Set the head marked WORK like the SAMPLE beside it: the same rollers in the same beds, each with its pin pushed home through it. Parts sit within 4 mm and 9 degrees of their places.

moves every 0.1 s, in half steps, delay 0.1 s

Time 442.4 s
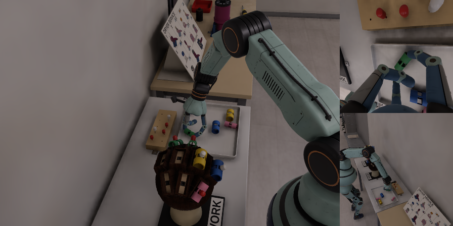C542 R504720470472592473566539564051t500529602i532518647m469518647e542596434

hold
R500498500
R500484500502500501500
R499468497
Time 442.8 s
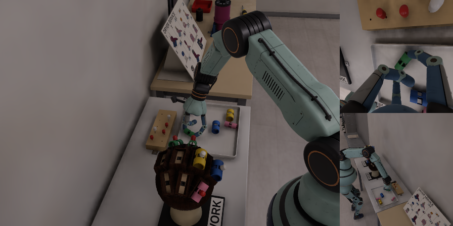C542 R504720470472592473566539564051t500529603i533518647m469518647e542595433

R499448494505494503500
R497432489511486505500
R491420480519480507500
R486416470525474509500
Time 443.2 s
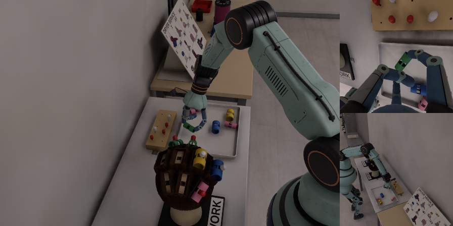C542 R503705468471593479559535573051t500529603i533518647m470518647e543582426

R483418459528470508500
R483424455526470507500
R483432452527470505500
R481436451528468503500
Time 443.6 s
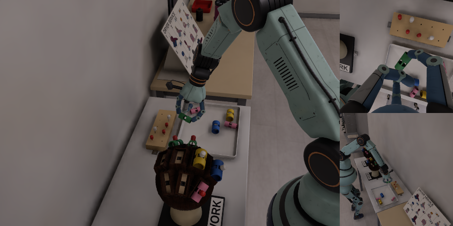C542 R499690460469595491541522588051t500529603i533518647m470518647e544564411

R481440446528468503500
R483446445527470502500
R484448446528470501500
R484450446529470499500
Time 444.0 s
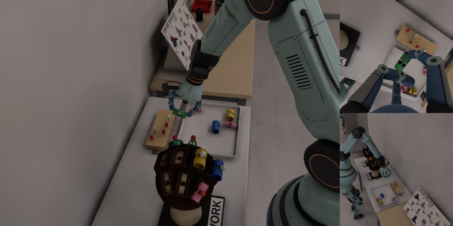C542 R495677449467594504518502598051t500529603i533518647m470518647e547551394

R486454442527470498500
R486458442528470496500
R487460440528470496500
R489462442526472495500
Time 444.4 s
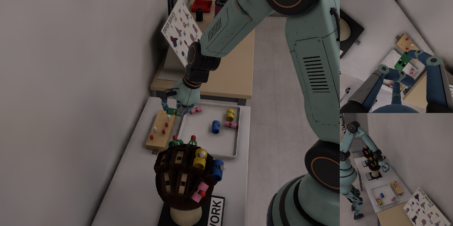C542 R492667437467593518495480598051t500529603i533518647m470518647e553544379

R490468447525476494500
R492474453522478495500
R492478460519482495500
R495482466515484495500
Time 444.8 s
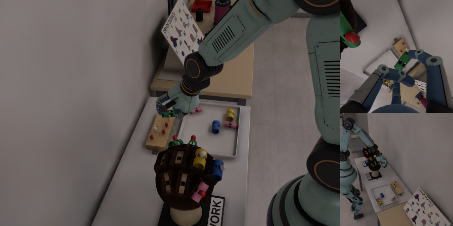C542 R490659425466589529476461589051t500529603i533518647m470518647e558540369

R497486467513486494500
R497486470513488494500
R497488467516486493500
R497486463516484493500
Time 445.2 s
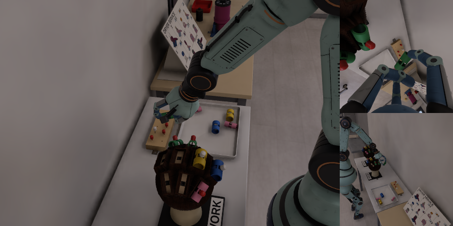C542 R489656419466588534466455582051t500529603i533518647m470518647e562538364

R497482456520482491500
R498482447523480489500
R496480439526476488500
R498480431530474486500
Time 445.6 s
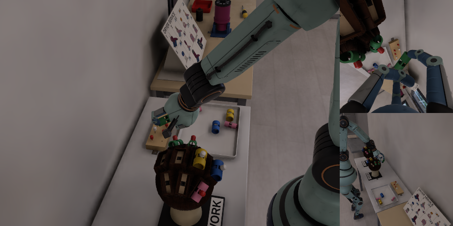C542 R489652409467584543451446568051t500529603i533518647m470518647e567537359

R499482429528476485500
R500486427527476484500
R502490424529476480500
R506494422529478480500
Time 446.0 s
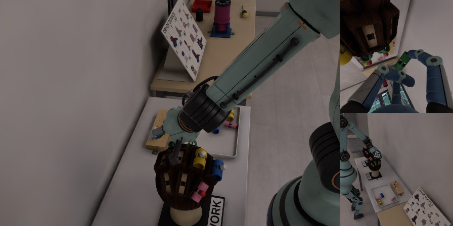C542 R488648393467577555433440543051t500529603i533518647m470518647e569537358

R510498419527478479500
R513502419528478477500
R514506417528480477500
R516514416526482476500
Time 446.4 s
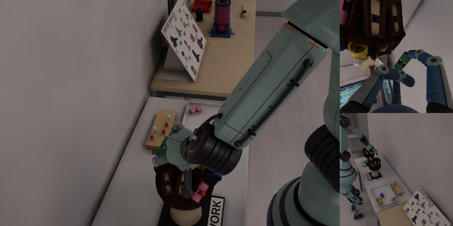C542 R491647375468568566418445518051t500529603i533518647m470518647e562538353

R521522424524484477500
R523528436520486479500
R521534454518490483500
R517536476513492487500
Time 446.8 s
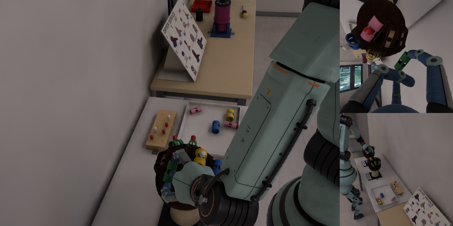C542 R496653359470559575409459497051t500529603i533518647m470518647e551542342

R511530493508496491500
R506520506503498495500
R501512506
hold
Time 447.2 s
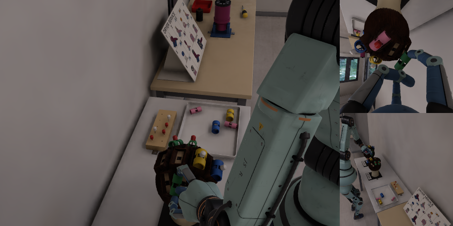C542 R498658359471558577407463493051t500529603i533518647m470518647e547544339

R500500500
hold
hold
hold
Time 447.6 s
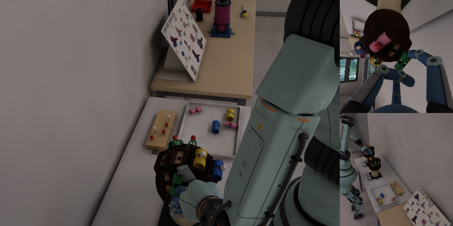C542 R498658359471558576407463493051t500529603i533518647m470518647e547544339

R505504503
R513508506
R517510506500498500500
R517510506
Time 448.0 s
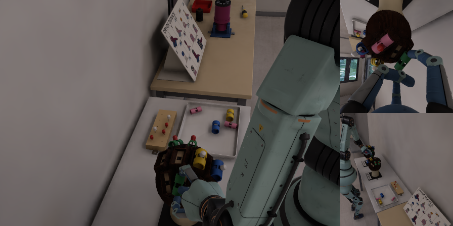C542 R500659360471558576407463493051t500529603i533518647m470518647e547544338

R510510506
R505510508
R500510507
R500508507
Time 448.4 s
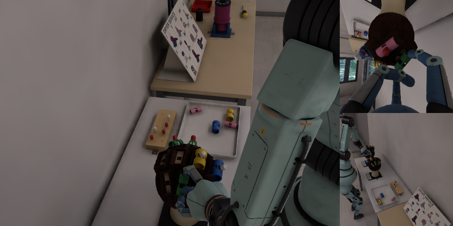C542 R502661361470558576407463492051t500529603i533518647m470518647e546545338

R499506502
R499506497
hold
hold
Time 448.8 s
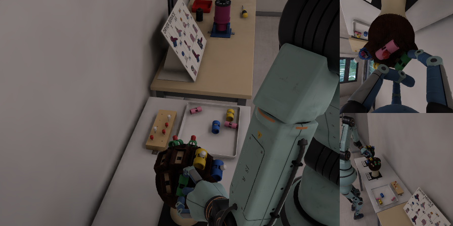C542 R502662361471558576407463492051t500529603i532518647m469518647e545545337

Ri498500500m500499500
Rt500500499i497499499
Ri496499499
Ri496499499m502500499
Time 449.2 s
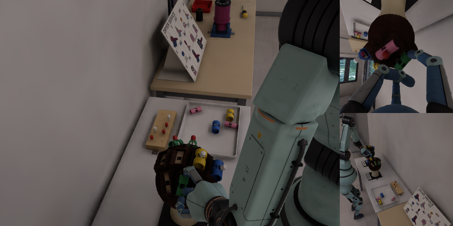C542 R502662361471558576407463492051t500529602i531518647m468517647e545545337

R499500502497500501500i496499499m503501499
R501500503489498503500t500500501
R503500507483498504500
R503500507486498503500
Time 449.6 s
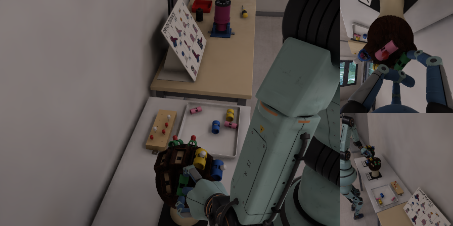C542 R502663362469562572408461494051t500529603i531517646m467518647e548543341

R501502506492498502500
R500504504
R501504503497500501500
hold
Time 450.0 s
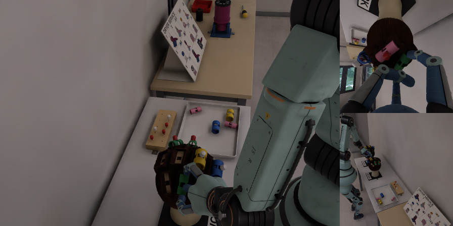C542 R502663363468565569409460495051t500529603i531517646m468519647e549543343

hold
hold
Ri504502500m496502500
Rt500500499
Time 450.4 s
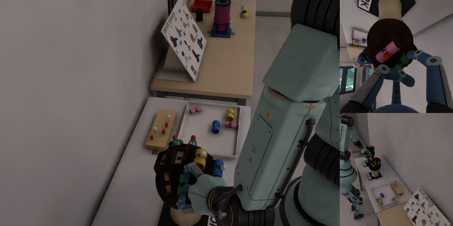C542 R502663363468565568409459496054t500529603i532518646m466519647e550542343

Ri504502500m496502500
Ri504502500
Ri502501500m500501500
Rm501500500
hold
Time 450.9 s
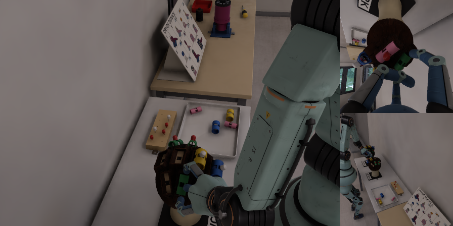C542 R502663363468565568409459496058t500529602i536520646m464521647e550542343

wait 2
R500492493
R498480485
R496466476498500499500
R495456474497500498500
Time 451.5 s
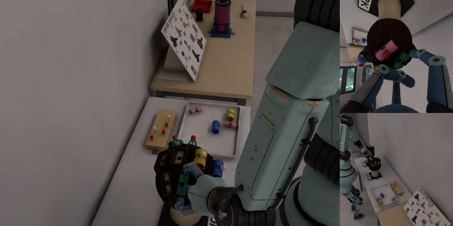C542 R501659359468566568409460496058t500529602i536520646m464521647e553541344

R493448481495500497500
R491442499493502496500
R489448529491502495500
R490454555491502495500
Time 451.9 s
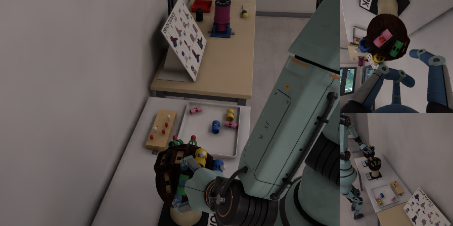C542 R499648359470570565407462498058t500529602i536520646m464521647e565537353

R494468578490502494500
R498480595488502493500
R504492601488502493500
R507502603486502492500
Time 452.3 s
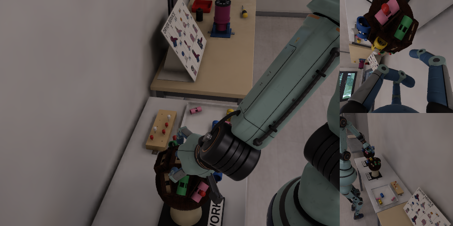C542 R499643376475577559406467503058t500529602i536520646m464521647e578536359

R509510604486502492500
R512516602486502492500
R515522598486502492500
R517528598485502491500
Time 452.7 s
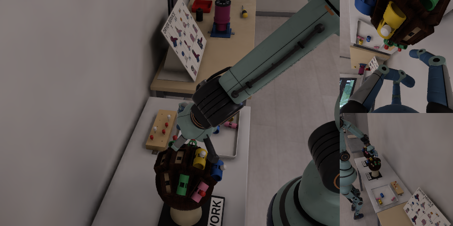C542 R501646398481585550404474508058t500529602i536520646m464521647e578536357

R520530590486502489500
R519532584487502490500
R520534583486502492500
R523536580486502492500
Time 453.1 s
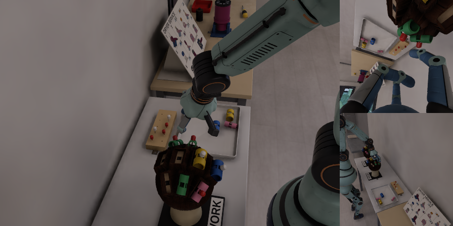C542 R506653418488591539402482512058t500529602i536520646m464521647e568537361

R526540584487502490500
R526544584486502489500
R528550588485502491500
R532552585485502491500
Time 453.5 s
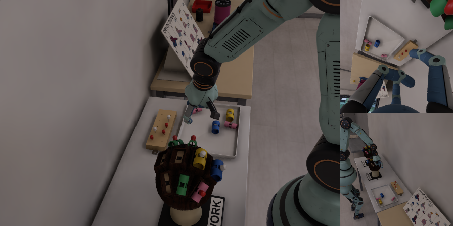C542 R512663438495596527402491515058t500529602i536520646m464521647e557541375

R535554585485502491500
R534556582485502491500
R534560578486502489500
R535562576487502490500
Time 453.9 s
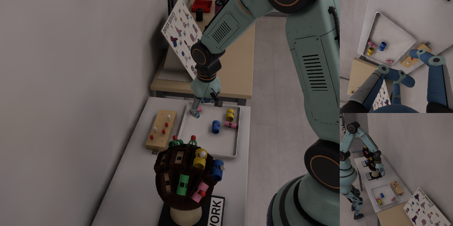C542 R519674454502599516402499517058t500529602i536520646m464521647e549551394

R536564574486500492500
R537566570488500493500
R537568565489502491500
R537568558491502492500
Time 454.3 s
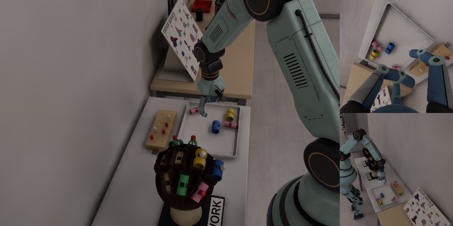C542 R527689469509600505402508518058t500529602i536520646m464521647e546564413

R531562545491502495500
R526558535493502496500
R518550520496500495500
R511540509
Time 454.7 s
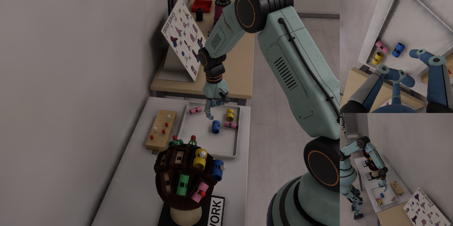C542 R534703478513599498403513518058t500529602i536520646m464521647e546576424

R505530503500500500500
R503520499
hold
hold
